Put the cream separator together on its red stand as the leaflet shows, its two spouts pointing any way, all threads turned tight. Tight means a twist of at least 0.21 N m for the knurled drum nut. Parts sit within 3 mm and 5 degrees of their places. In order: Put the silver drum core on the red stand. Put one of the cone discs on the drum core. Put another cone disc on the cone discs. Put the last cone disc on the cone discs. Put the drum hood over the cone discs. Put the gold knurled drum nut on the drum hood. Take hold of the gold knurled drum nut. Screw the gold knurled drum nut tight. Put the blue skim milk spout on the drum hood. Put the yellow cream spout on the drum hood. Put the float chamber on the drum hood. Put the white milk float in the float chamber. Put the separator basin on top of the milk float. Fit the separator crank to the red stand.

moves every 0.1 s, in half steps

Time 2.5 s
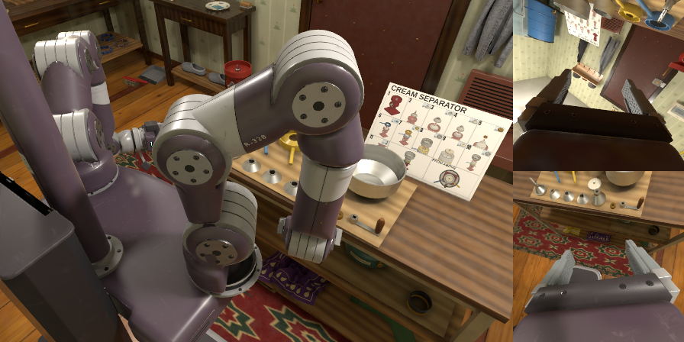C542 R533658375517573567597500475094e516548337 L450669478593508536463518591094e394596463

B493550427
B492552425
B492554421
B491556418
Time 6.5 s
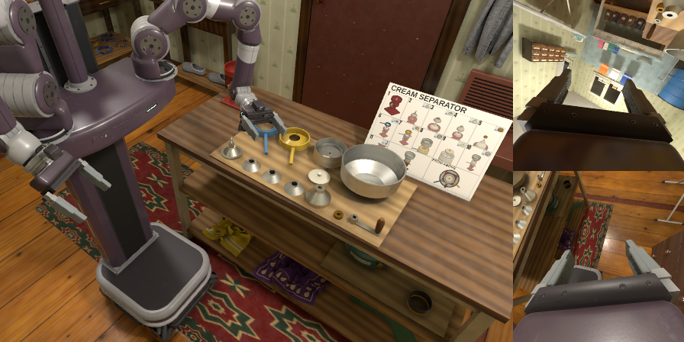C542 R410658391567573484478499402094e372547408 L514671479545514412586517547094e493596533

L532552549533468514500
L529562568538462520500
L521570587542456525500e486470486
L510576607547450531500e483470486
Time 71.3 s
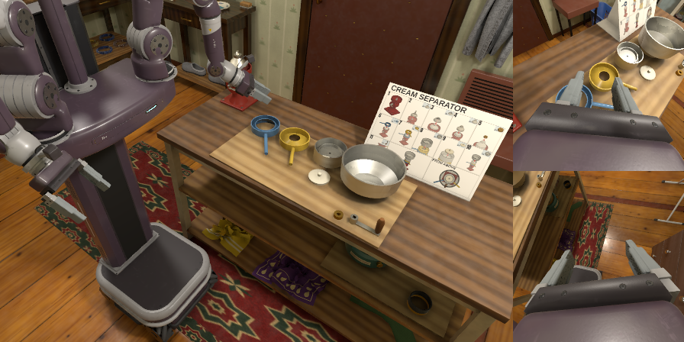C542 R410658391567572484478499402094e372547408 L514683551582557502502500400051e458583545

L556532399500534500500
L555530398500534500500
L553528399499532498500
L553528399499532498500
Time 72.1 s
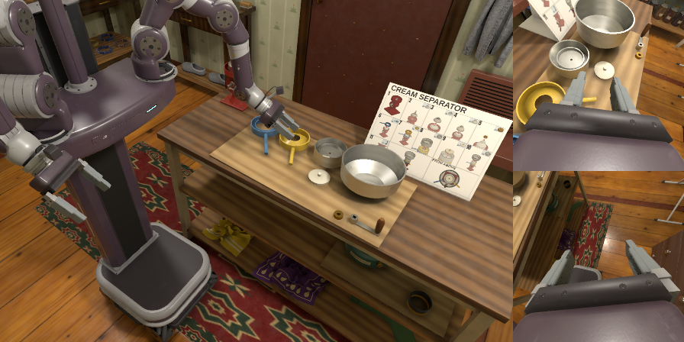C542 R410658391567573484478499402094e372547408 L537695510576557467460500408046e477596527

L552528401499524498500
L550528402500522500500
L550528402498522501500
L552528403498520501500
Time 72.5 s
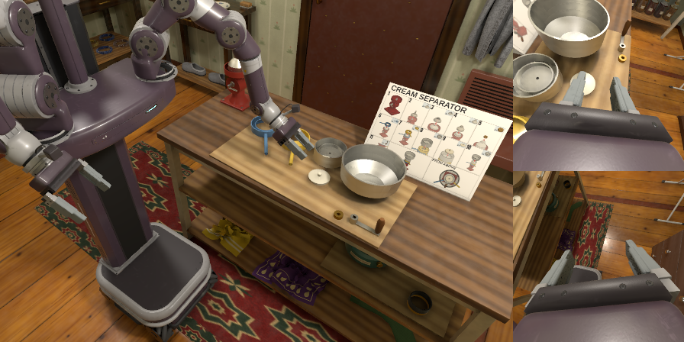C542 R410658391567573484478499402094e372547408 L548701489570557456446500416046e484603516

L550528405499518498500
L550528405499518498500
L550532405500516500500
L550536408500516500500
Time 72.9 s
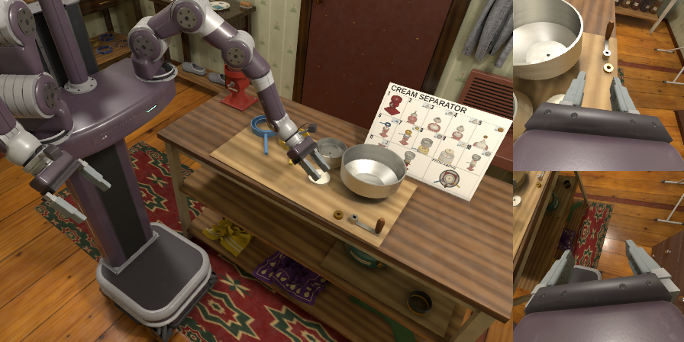C542 R410658391567573484478499402094e372547408 L559707469564557448437500423046e490613506

L547546413498514501500
L542552420499510498500
L533550437499508498500
L523542456500506500500
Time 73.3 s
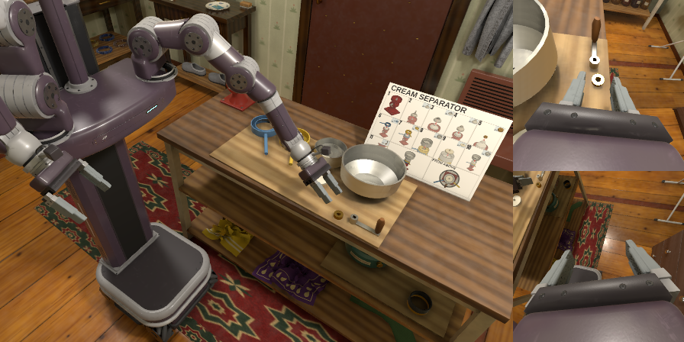C542 R410658391567573484478499402094e372547408 L568717454559556443431500428046e493629498

L515526477e490538482
L508512491e488518486
hold
hold
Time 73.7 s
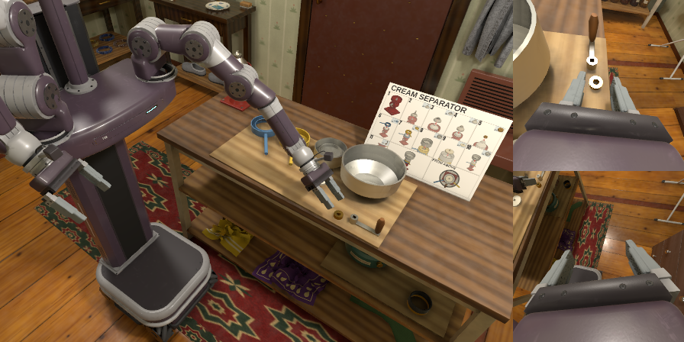C542 R410658391567573484478499402094e372547408 L569719451559557443430500428046e492635496

hold
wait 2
L510514494499500498500
L518526487
L521532485
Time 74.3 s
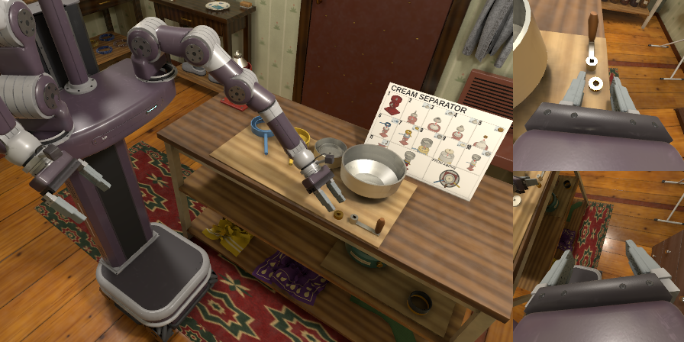C542 R410658391567573484478499402094e372547408 L570722450559556442430500428046e492639496

L519530489499500498500
L516528491
L512524495
L507516499
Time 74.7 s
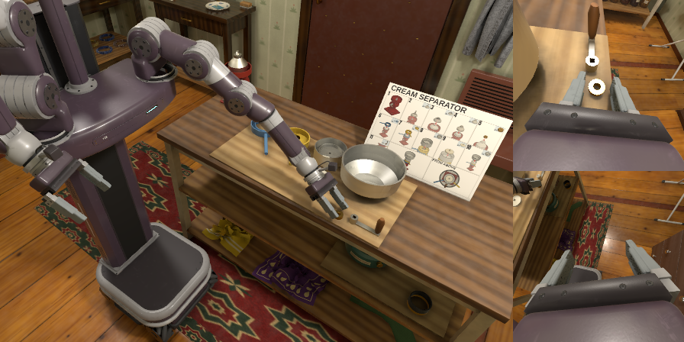C542 R410658391567573484478499402094e372547408 L573727448559556442430500429046e491648495

L506508500
hold
L504504502500500500460
L504504502500500500460
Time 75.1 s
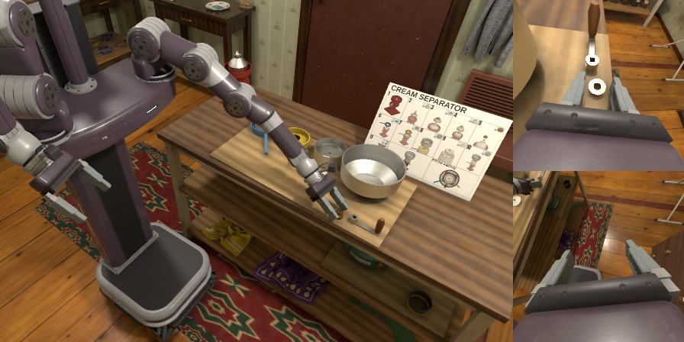C542 R410658391567573484478499402094e372547408 L573727448560556442430500428038e491650495

L504504502498500501462
hold
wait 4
L503504500
hold
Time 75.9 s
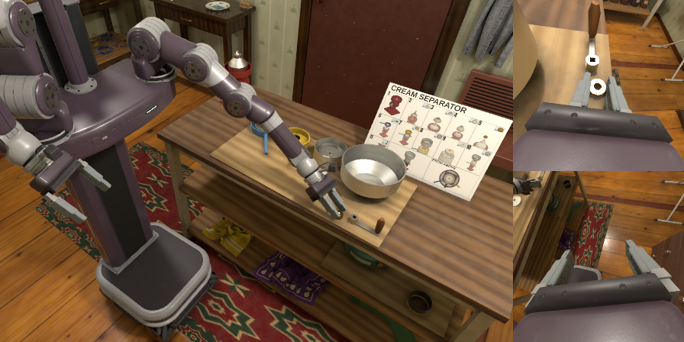C542 R410658391567573484478499402094e372547408 L573727448559556442430500428030e491650495

hold
L503504500
hold
L503500500
L503482503
L499458508
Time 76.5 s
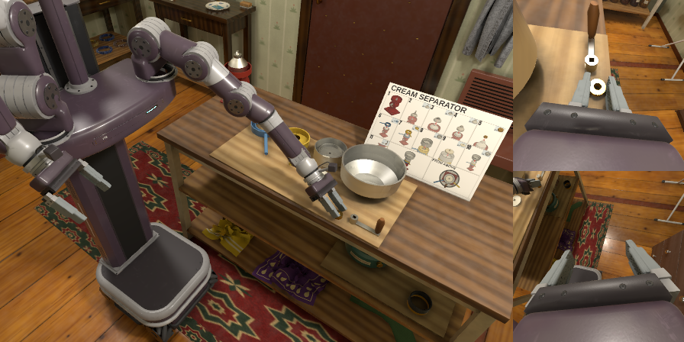C542 R410658391567573484478499402094e372547408 L573726447559556442430500428030e491647495

L489440528
L475436550500498500500
L464446575501492502500
L456462590501490502500
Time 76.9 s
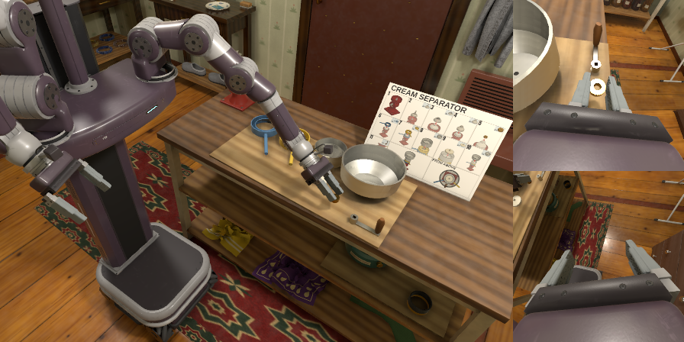C542 R410658391567573484478499402094e372547408 L568713457561556444433500426030e492628499

L454472597500488500500
L454474597500486500500
L454472600498486501500
L452472601498484501500
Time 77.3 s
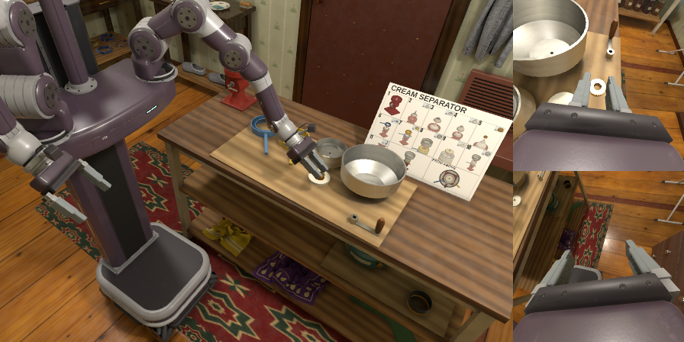C542 R410658391567573484478499402094e372547408 L557707476566556450440500420030e487615509

L452472601500484500500
L452472601500482500500
L452474601500480500500
L452474601500480500500
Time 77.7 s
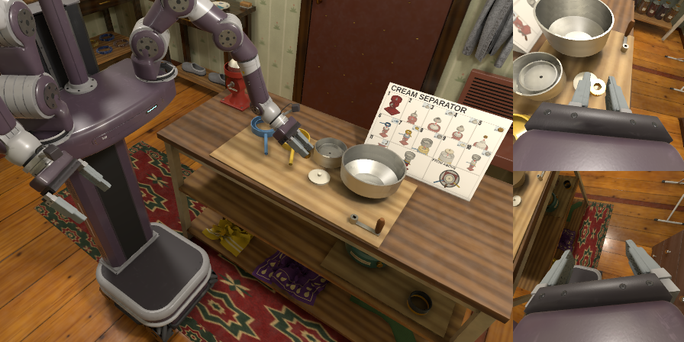C542 R410658391567573484478499402094e372547408 L546700496572556459451500413030e480605519

L452472604500478500500
L452472604500476500500
L451474602500476500500
L451474602500474500500e467454539
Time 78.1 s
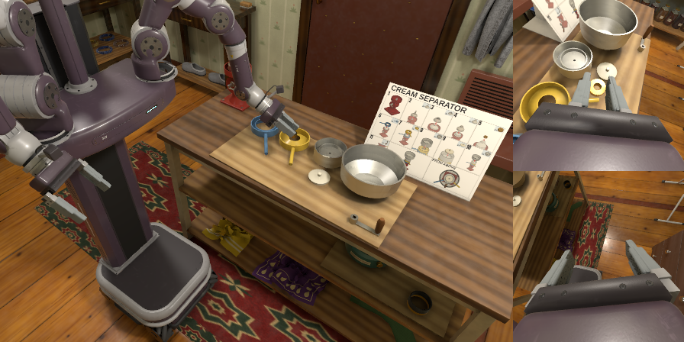C542 R410658391567573484478499402094e372547408 L535693517578556471465500406030e473596529

Re492504491 L452474604500472500500e473454542
L453472606500472500500
L450474605500470500500
L450472605500470500500
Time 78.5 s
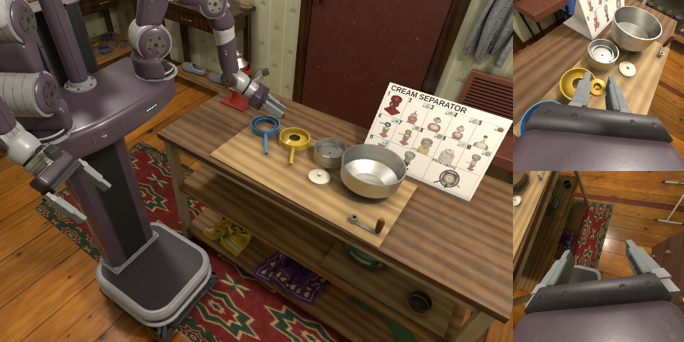C542 R410658391567573484478499402094e372547409 L524687538582556488485500401030e466589539

L449474604500470500500
L450472605500468500500
L450472605500466500500
L449472604500466500500
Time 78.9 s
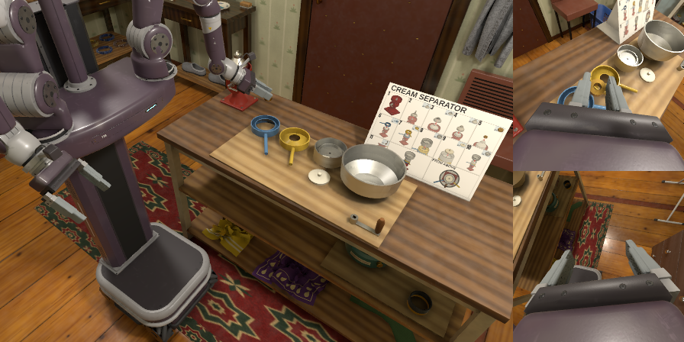C542 R410658391567572484478499402094e372547409 L513680558583555506507500400030e456582546

L448472605500468500500
L448472605501468502500
L446472606501468502500
L446472604500468500500e454470502
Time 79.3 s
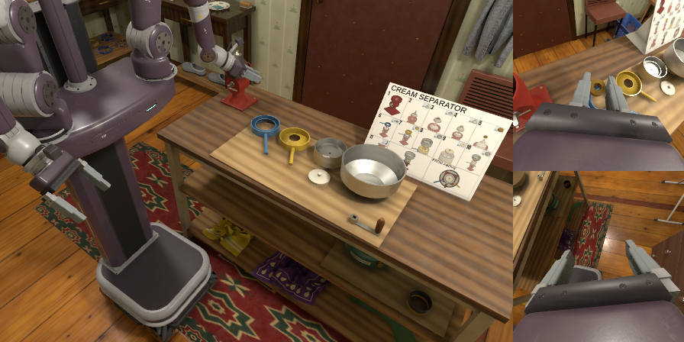C542 R410658391567572484478499402094e372547409 L501674579580556524529500404030e447577551

L448472605500470500500e456472501
L448472605500470500500
L445472605501472502500
L445472605501472502500
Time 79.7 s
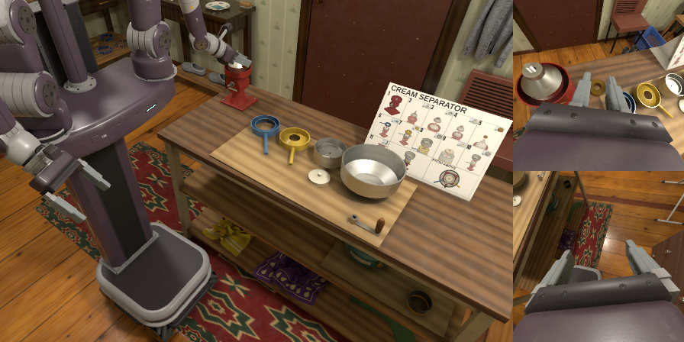C542 R410658391567572484478499402094e372547409 L490668600573555540548500412030e440573554

L445474605500474500500
L448480599500476500500
L455490583500480500500
L466498565501484502500
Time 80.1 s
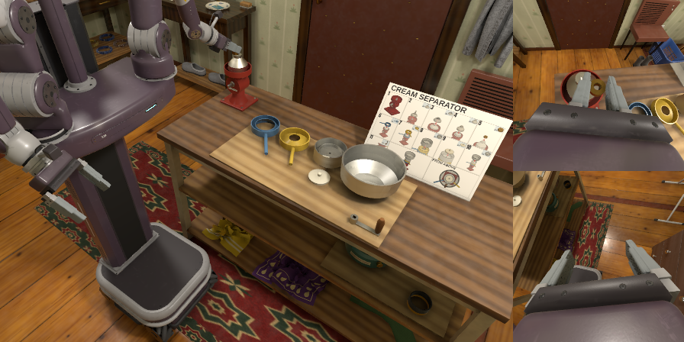C542 R410658391567572484478499402094e372547409 L479663619566556551561499421030e435572559

L481500540501490502500
L493502519
L499502508
hold
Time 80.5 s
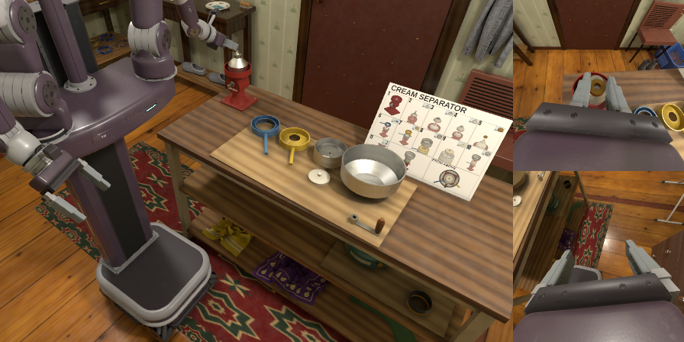C542 R410658391567572484478499402094e372547409 L476663624563556554565500424030e434573560

hold
hold
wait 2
L512504508
L523506517
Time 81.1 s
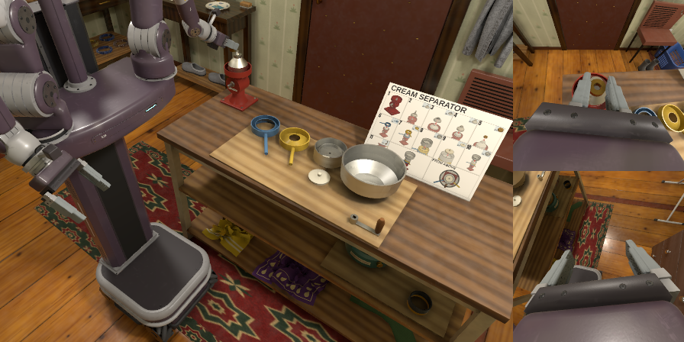C542 R410658391567572484478499402094e372547409 L477663625563556554565500424030e435573560

L527508522
L525508523
L519512516
L509516508
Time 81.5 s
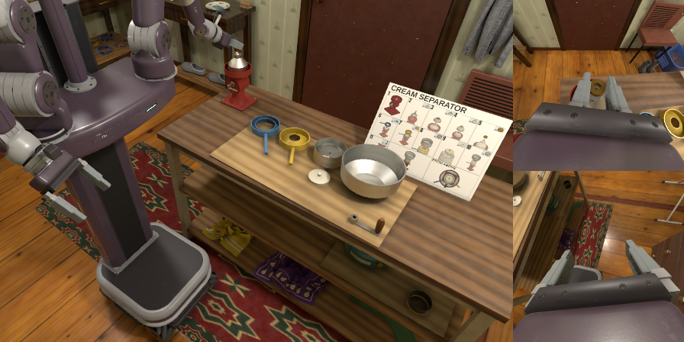C542 R410658391567572484478499402094e372547409 L481665628563556554565500424030e437576563

L503512503500498500500
hold
hold
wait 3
L504504505
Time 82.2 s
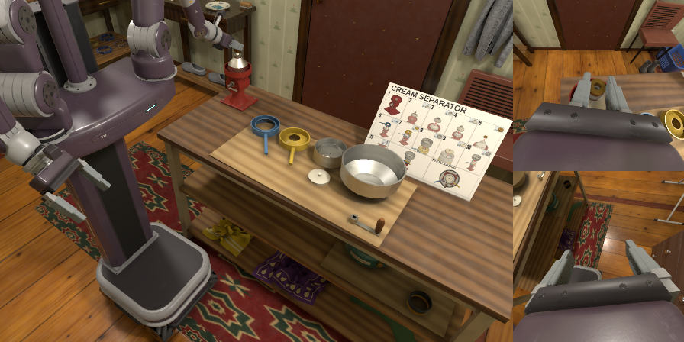C542 R410658391567572484478499402094e372547409 L481666628563556554565500424030e438576563

hold
L505504503
hold
hold
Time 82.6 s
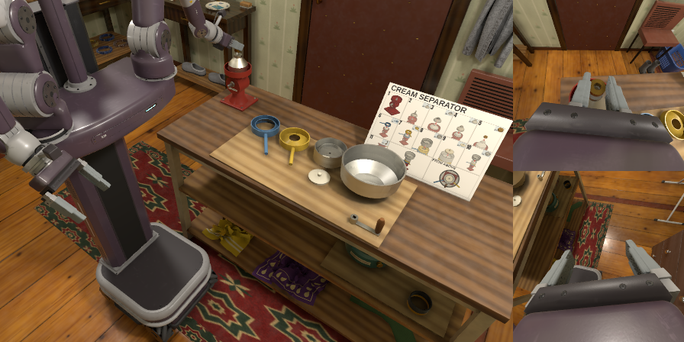C542 R410658391567572484478499402094e372547409 L481666628563556554565500424030e438577563

hold
L503506503
L503510503
L503514503
L503516503
L503514503500502500500
